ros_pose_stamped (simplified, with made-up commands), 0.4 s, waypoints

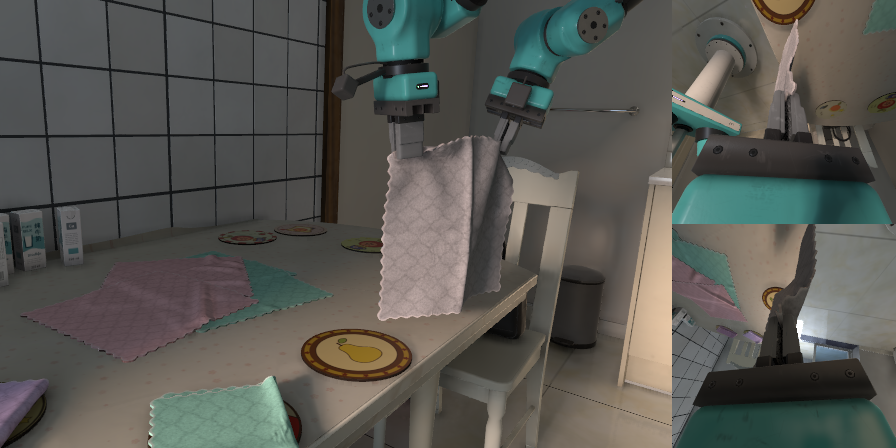R 577 -121 306, 27 22 -94, -96 6 -27, 4. L 690 62 301, -8 -11 -99, 71 -70 2, 4. Camera 496 779 340, 38 -90 -20, -92 -39 3
right_pose: {position: {x: 0.5772, y: -0.1214, z: 0.3057}, orientation: {x: -0.686, y: 0.705, z: -0.015, w: 0.179}}
right_gripper: {position: 0.0036}
left_pose: {position: {x: 0.6897, y: 0.0618, z: 0.3009}, orientation: {x: 0.921, y: 0.383, z: -0.057, w: 0.036}}
left_gripper: {position: 0.0043}

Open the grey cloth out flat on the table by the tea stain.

right_pose: {position: {x: 0.5539, y: -0.1811, z: 0.2967}, orientation: {x: -0.648, y: 0.750, z: 0.035, w: 0.128}}
right_gripper: {position: 0.0007}
left_pose: {position: {x: 0.6358, y: 0.0263, z: 0.2934}, orientation: {x: 0.853, y: 0.517, z: -0.056, w: 0.040}}
left_gripper: {position: 0.0064}
